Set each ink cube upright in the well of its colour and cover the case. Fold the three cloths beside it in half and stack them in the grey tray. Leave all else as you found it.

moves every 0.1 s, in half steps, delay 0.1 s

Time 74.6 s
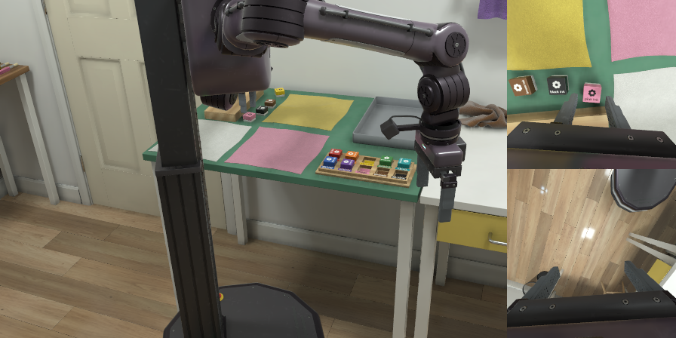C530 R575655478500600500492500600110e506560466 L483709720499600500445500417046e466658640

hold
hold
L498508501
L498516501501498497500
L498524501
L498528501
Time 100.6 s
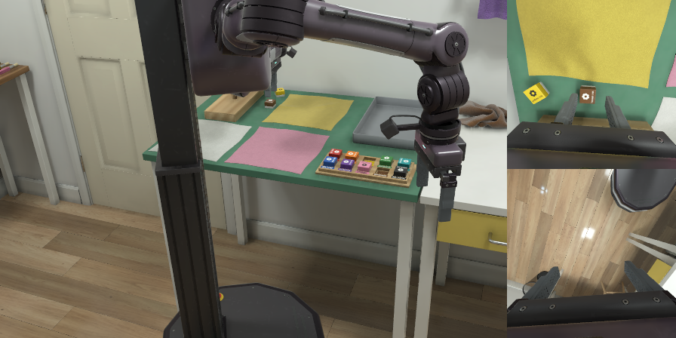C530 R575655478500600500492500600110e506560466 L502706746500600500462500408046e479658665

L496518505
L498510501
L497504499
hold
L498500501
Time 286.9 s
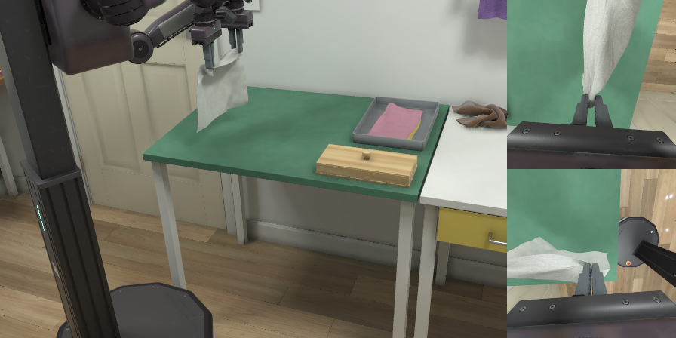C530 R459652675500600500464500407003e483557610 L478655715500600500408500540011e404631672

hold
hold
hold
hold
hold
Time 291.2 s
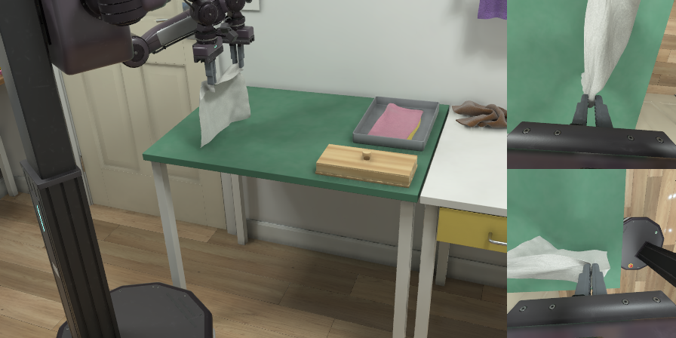C530 R459666675500600500464500407003e482565612 L478668715500600500408500539011e400633672

R514524491 L510524494
R517522489 L514522491
R517522489 L515520490
R519520488 L517518489
R520518487 L517516489
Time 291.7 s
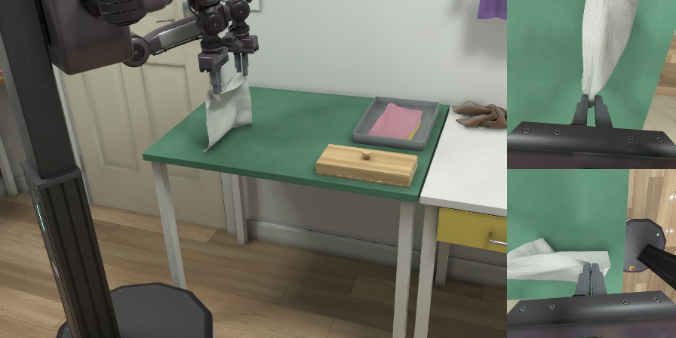C530 R463673673500600500464500407003e483569611 L481675714500600500408500539011e401633672

R522516486 L517514489
R522516486e503502493 L518514487
R522514486 L518514487
R522514486 L519514488
R522516486 L519514488
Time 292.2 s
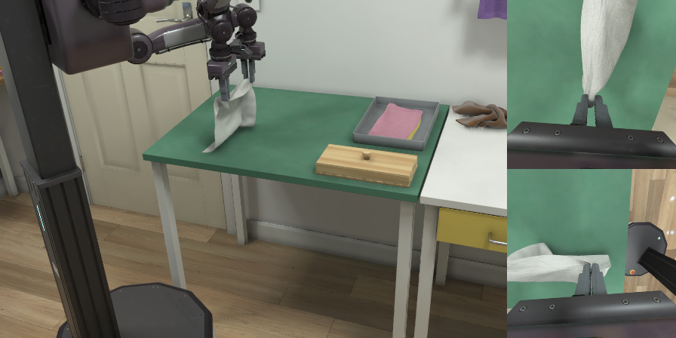C530 R470678670500600500464500407003e486571608 L487680711500600500408500539011e404630673

R522516486 L519514488
R522514486 L519514488
R523514488 L517514489
R523514488 L517514489
R522514486 L517514489
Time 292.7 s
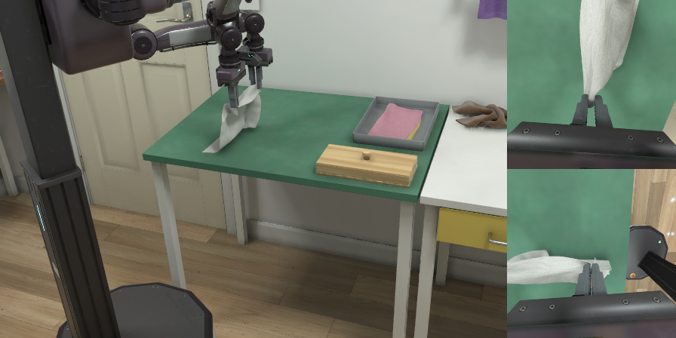C530 R476683667500600500464500407003e487573605 L492685709500600500408500539011e408628673

R522516486 L518514487
R520516487 L518512487
R519512488 L512512490
R515508490 L510508494
R506504494 L504504495
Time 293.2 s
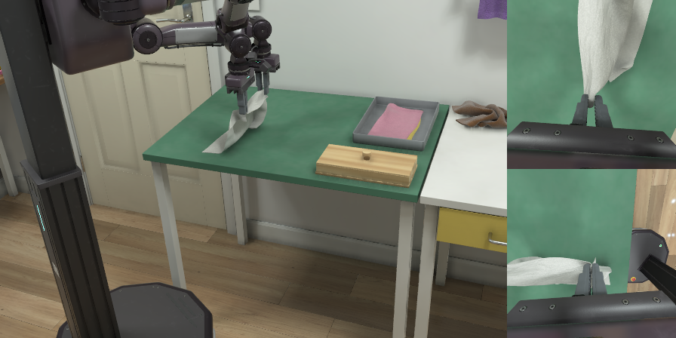C530 R482687664500600500464500407003e489575603 L497689706500600500408500539011e413623674

hold
hold
R499498498
hold
hold
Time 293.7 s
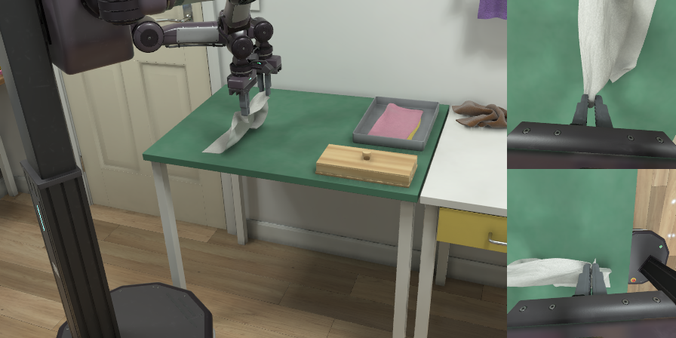C530 R483688664500600500464500407003e489575602 L498690706500600500408500539011e413623674

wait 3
R496498498
R494498499 L494498499 B501499500
R491500501 L490498499 B502498500
R488500500 L488498500 B504497500
R486498500 L484498501 B505495500
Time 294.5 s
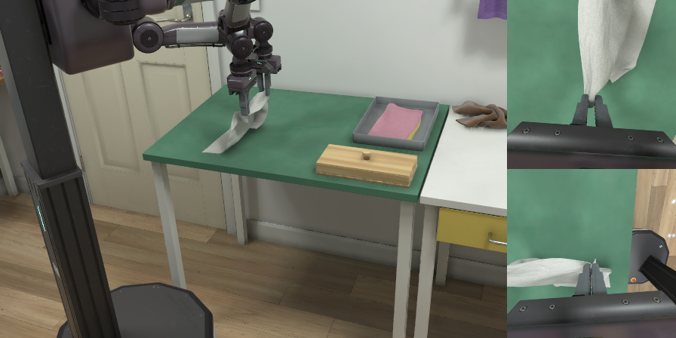C530 R483688664500600500464500407003e490575603 L498690706500600500408500539011e413624673

R482498502 L482498502 B506494500
R479500501 L478500502 B507493500
R477498500 L475498502 B508492500
R475498502 L473498503 B509491500
R473498503 L472498501 B509491500
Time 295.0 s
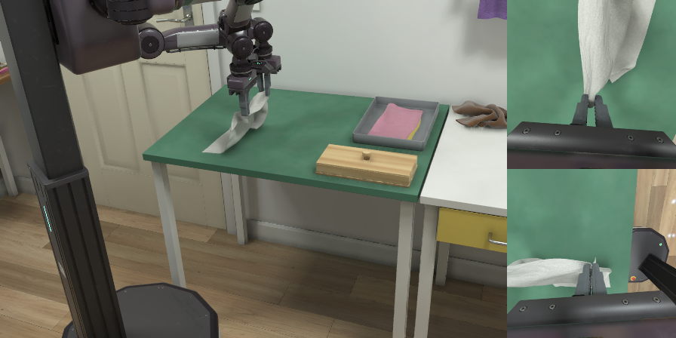C530 R483688664500600500464500407003e494576603 L498690706500600500408500539011e413628672

R472500504 L471498502 B510490500
R469498503 L467498504 B511490500
R467498504 L467498504 B511489500
R467498504 L467500504 B511489500
R467498504 L467498504 B512489500
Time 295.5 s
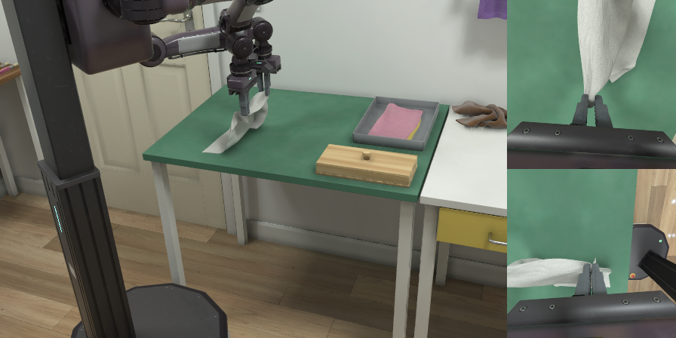C530 R483688664500600500464500407003e501577604 L498690706500600500408500539011e414634668

R468498501 L466498502 B512489500
R467500504e489500512 L467500504 B511489500
R469500503e488502515 L470498505 B511489500
R471498502e488502515 L471496502 B510490500
R473498503 L472498501 B510491500
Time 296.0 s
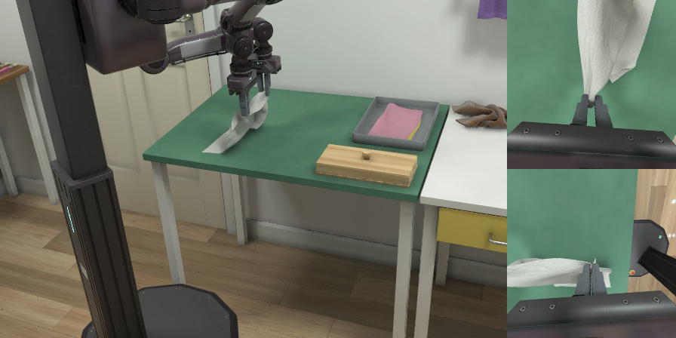C530 R483688664500600500464500407003e507577606 L498689706500600500408500539011e416638665

R473498503 L473498503501500502500 B509491500
R475498502 L476500503 B508492500
R479500501 L479500501 B507493500
R482498502 L481498500 B506494500
R484498501 L484498501 B505495500
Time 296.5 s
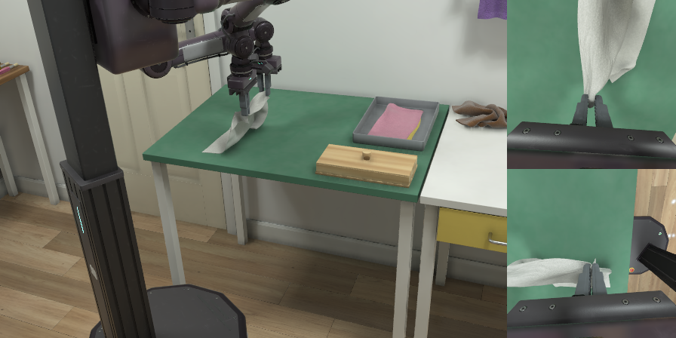C530 R483688664500600500464500407003e510578607 L498690705500600500408499539011e418640663

R488498500 L488498500 B504496500
R492498498 L491498501 B503497500
hold
L498498497
L498498497
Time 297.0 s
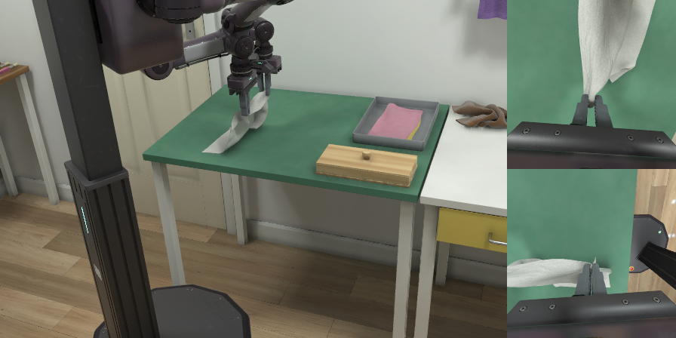C530 R483688664500600500464500407003e512579608 L498690706499600500408499539011e419640662

hold
hold
hold
R506504494 L506504494
R514510491 L511508491499500498500
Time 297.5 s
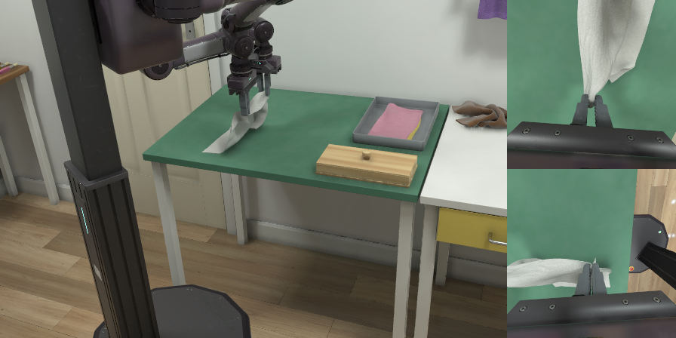C530 R483688664500600500464500407003e512579608 L498690706499600500408499539011e418640662

R519514488 L517512489498500497500
R520516487 L519514488500500496500
R521516489 L519514488500500496500
R523518488 L519514488
R522518486 L521514489498500497500
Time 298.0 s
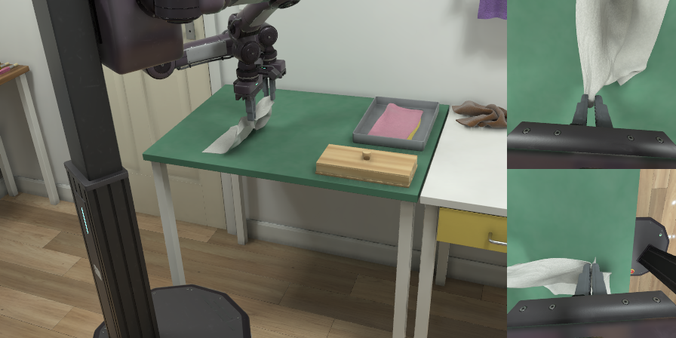C530 R488692661500600500464500407003e513580606 L502693703502600499408502539011e421640661

R520516487 L521514489500500496500
R521516489 L519516488500500496500
R523516488 L519516488500500496500
R521516489 L519514488498500497500
R521518489 L520514490498502497500
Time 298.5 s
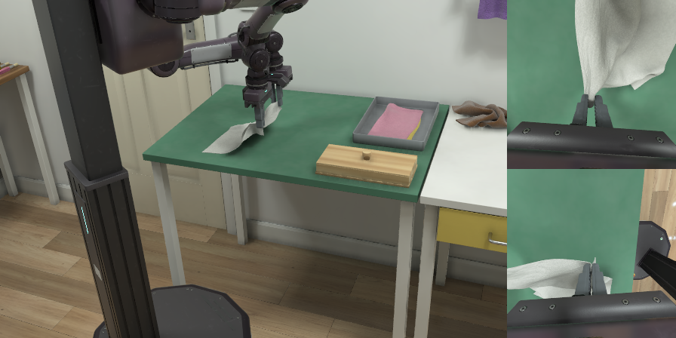C530 R495697658500600500464500407003e516583602 L509699701506600498408506539011e425638661

R522518486 L519514488500502496500
R522516486 L520514487500500496500
R521516489 L520514487500500496500
R520518490 L520516490498500497500
R520518487 L518516491498500497500
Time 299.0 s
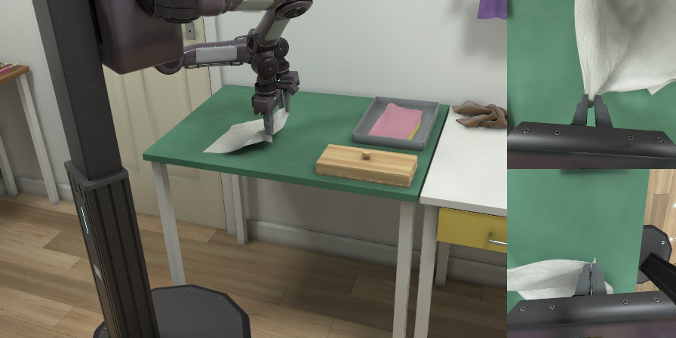C530 R501703656500600500464500407003e517586600 L515703698509600496409510539011e429636661

R521516489 L518516491
R521516489 L519516488501500497500
R521518489 L519514488500500496500
R520518487 L519516488
R520516487e501520490 L518516491498500497500
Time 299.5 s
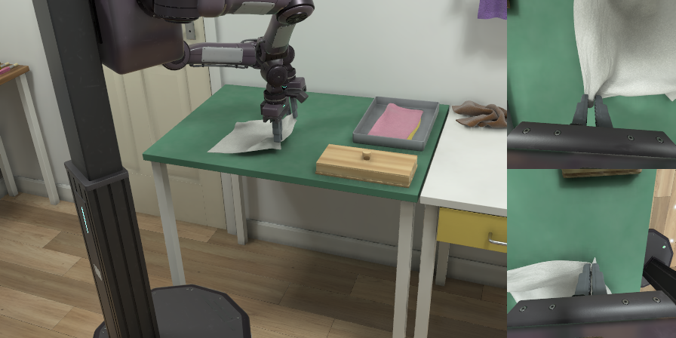C530 R507707653500600500464500407003e517588598 L520708696512599495409512539011e432634662

R521516489e501522487 L518514491
R521518489 L517516489499500498500
R520518490 L519516488
R520518490 L518514491501500497500
R514514491 L510510494
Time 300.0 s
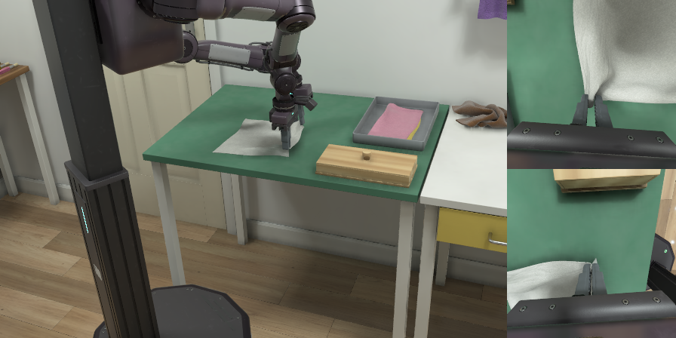C530 R514713650500600500464500407003e518593595 L526714693513599494409515539011e440628664

R508508495 L504504495
R502502496 L500500496
hold
hold
hold
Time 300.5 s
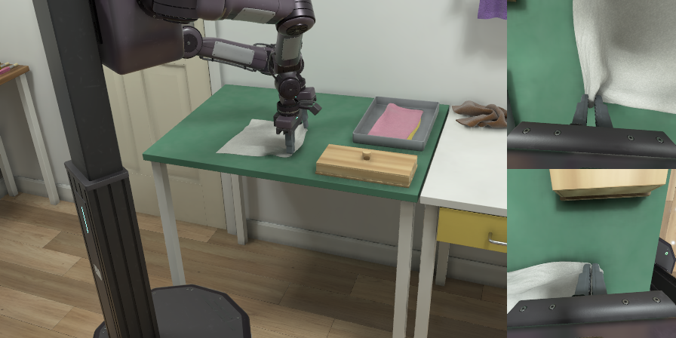C530 R515715649500600500464500407003e518594595 L528715692514599494409515539011e441627664

hold
hold
L496496500
R497498499
hold
hold
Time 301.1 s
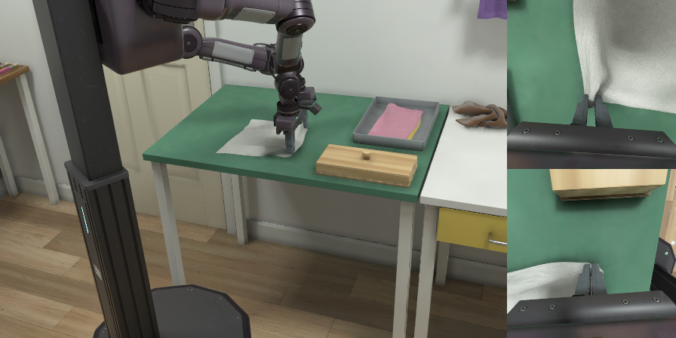C530 R515715650500600500464500407003e518594595 L528715693514599494409515539011e441627665

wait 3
R499498498500500500540 L496496498500500500539
R499498498500500500540
R499498498500500500540
R499498498500500500540
R499498498500500500537
hold
hold
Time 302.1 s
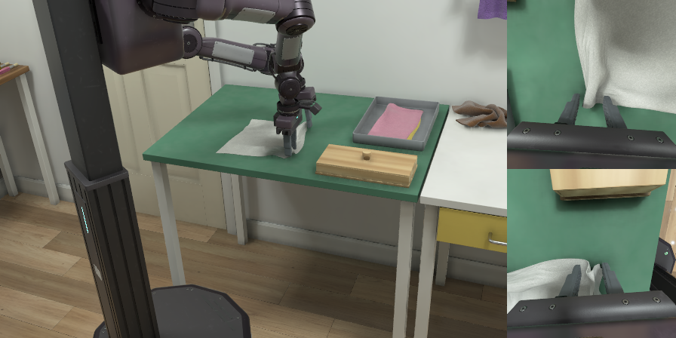C530 R516715650500600500464500407043e518594595 L528715693514599494409515539050e441627665

hold
hold
hold
R497490499 L497488499501500502500
R497480499 L494478499502500503500
R497472499 L494470499501500506500
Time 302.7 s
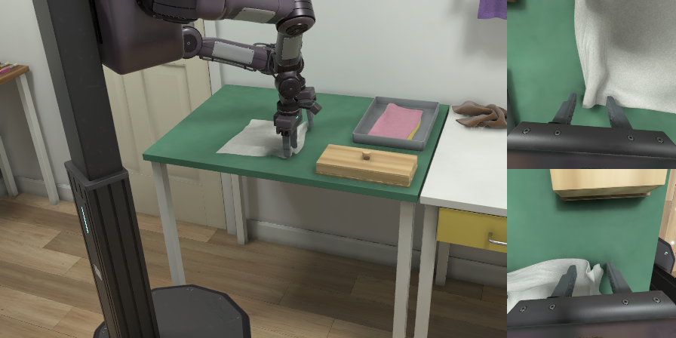C530 R515714650500600500464500407050e518592595 L528714693513599495409514539050e441627664

R496468498500502500500 L493468500503498508500
R493470500500508500500 L494468501503498505500
R491474501500516500500 L489474502501500506500
R488478500500522500500 L486476504501500506500
R487478501500524500500 L484476505503500505500
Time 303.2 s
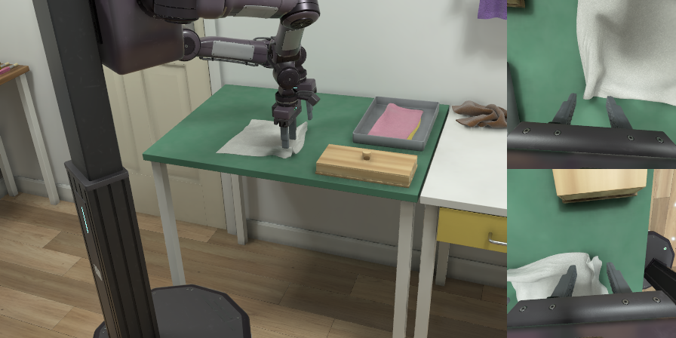C530 R514706650500600500456500410050e521589592 L526706693507600497408508539050e440628664

R487478501500526500500 L483478503504500507500
R486478500500526500500 L486478504503500508500
R487480501500526500500e501494502 L486478504501500506500
R487480501500526500500 L486478504503500505500
R485484502500526500500 L485486502
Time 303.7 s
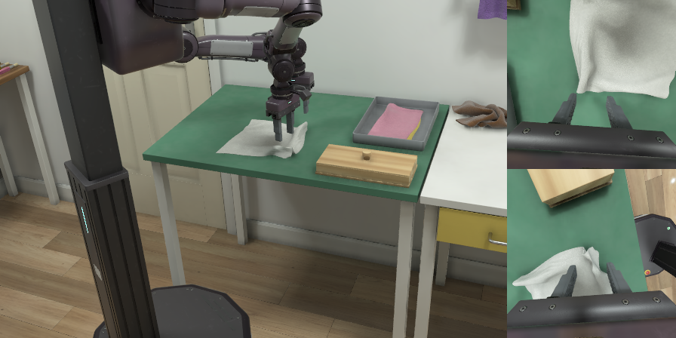C530 R511702650500600500437500422050e522588591 L523701695502600499408502539050e438630664

R484492501500526500500 L486490504501500502500
R484498501500524500500 L485496502
R485496502500524500500 L487496501
R484496501500526500500 L485496502
R484498501500526500510 L486496504500500500510
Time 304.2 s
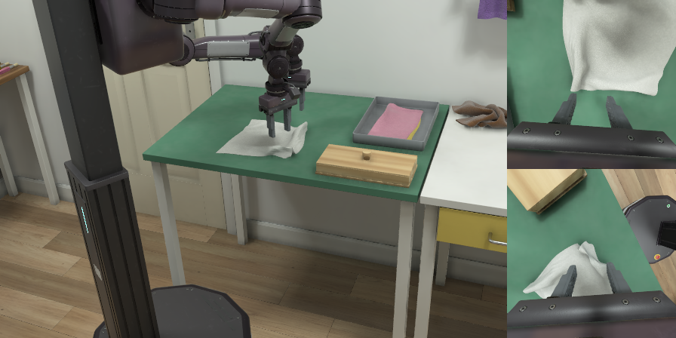C530 R508699651500600500420500440050e522589590 L520699695500600500408500539050e435632664

R484498501500526500500 L487498501
R483496503500526500500 L488496500
R485498502500526500500 L488496503
R485498502500526500500 L488496503
R485496502500526500500 L487498501
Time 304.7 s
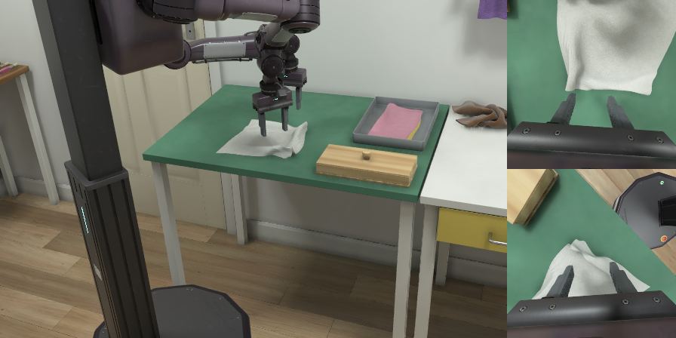C530 R503699652500600500407500464060e521593590 L517699697500600500408500539060e432634663

R483496503500524500500 L487496501
R482496502500524500500 L485496502
R484498501500526500500e494504506 L488496503
R485498502500526500500 L488498503
R485496502500526500500 L488496503
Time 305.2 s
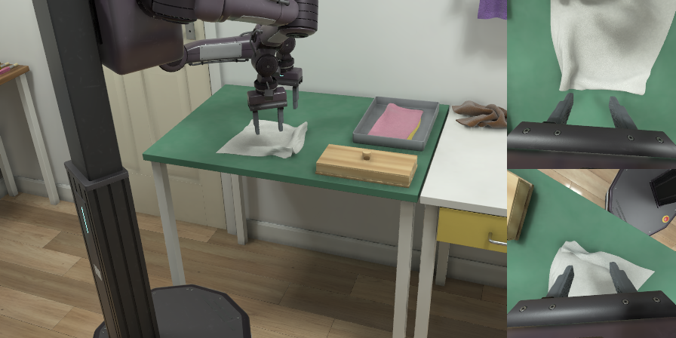C530 R499698653500600500401500488060e520595591 L514698698500600500408500539060e429635663

R485496502500526500500 L487496501
R484498501500526500500 L488496500
R485498502500526500500 L487498501
R485496502500526500500 L487496501
R484496501500526500500 L487496501
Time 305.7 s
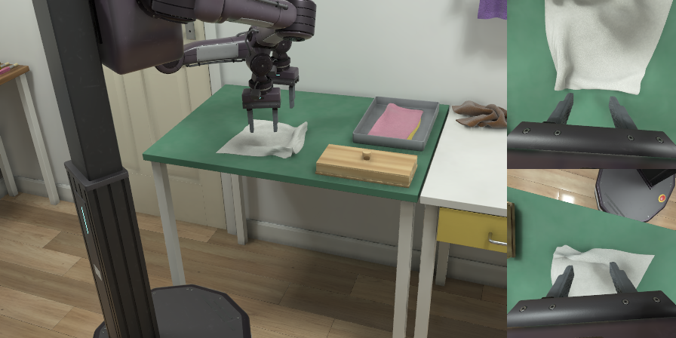C530 R495698654500600500401500513060e518598591 L511698698500600500408500539060e427637663

R484496501500524500500 L488496503
R487498501500522500500 L489498502
R487498501500522500500 L489498502
R488498500500518500500 L491496501
R491498501500512500500 L493496500
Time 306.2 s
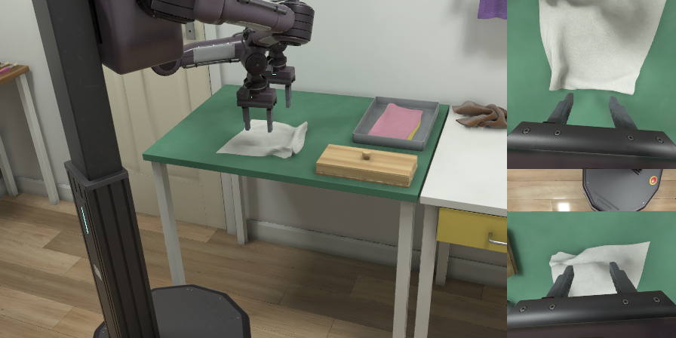C530 R492697655500600500406500535060e517600592 L508697699500600500408500539060e425638662

R496498500502508499500
hold
R499498498500500500500
hold
R499498498
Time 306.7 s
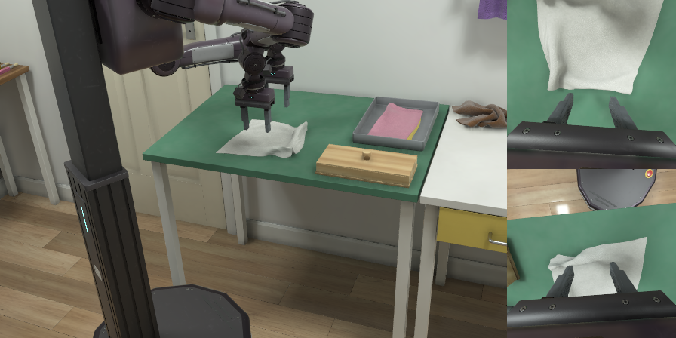C530 R491697655500600500408500540060e517601592 L507697699500600500408500539060e424638662

hold
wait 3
R499508498500496500510 L499500498
R497518499500492500500
R494524501500490500500
R494528501500488500500
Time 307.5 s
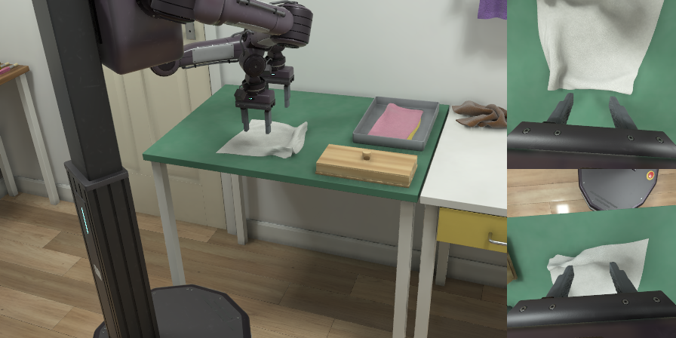C530 R491700655500600500407500536060e516602593 L507697699500600500408500539060e424638662

R496530500500488500500
R496530500500488500500e488506515
R496530500500488500500
R494528501502488499500
R494530501502490499500
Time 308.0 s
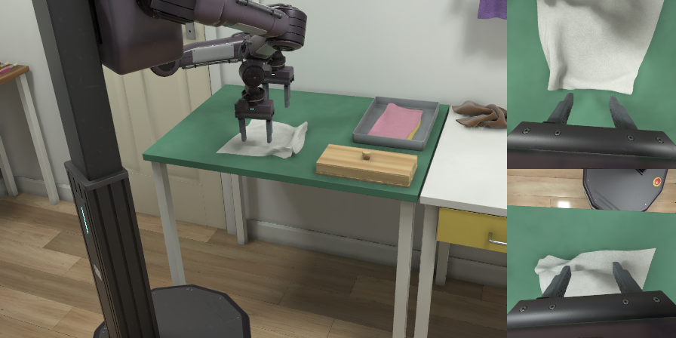C530 R490709656500600500403500525070e512604595 L507697699500600500408500539060e424638662

R497532499500492500500
R499530498
R499528498
R499522498
R499516498
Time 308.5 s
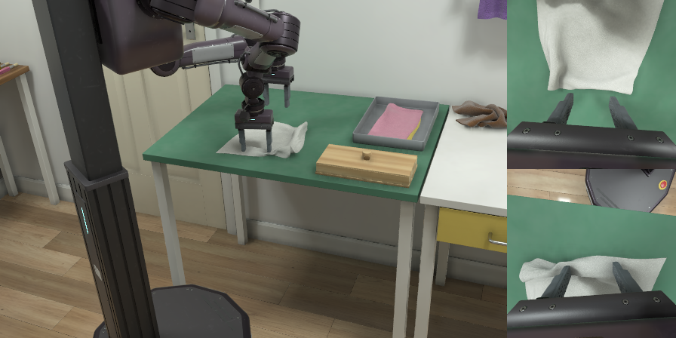C530 R489717656500600500402500520070e509608597 L507697699500600500408500539060e424638662

R496508498
L499498498
hold
hold
R493508493501502502500
R491512489501504502500
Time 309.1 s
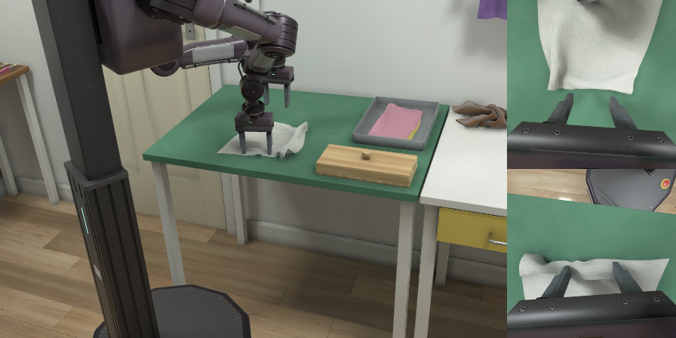C530 R489718656501600500402501520070e508608597 L507697699500600500408500539060e424638662

R489512483499506503500
R487512480499508503500
R487512475498508504500
R485512472498508504500
R486512471498508504500
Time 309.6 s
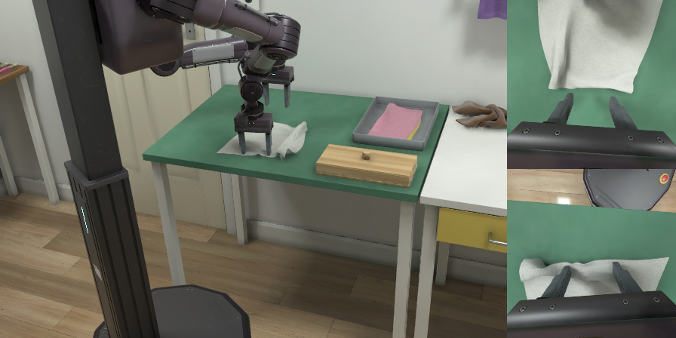C530 R489718655501600501403501525070e510609595 L507697700500600500408500539060e424638662

R486512471498508504500
R489512471498508504500
R489512471496508505500
R488512470496508505500
R488512470498508504500
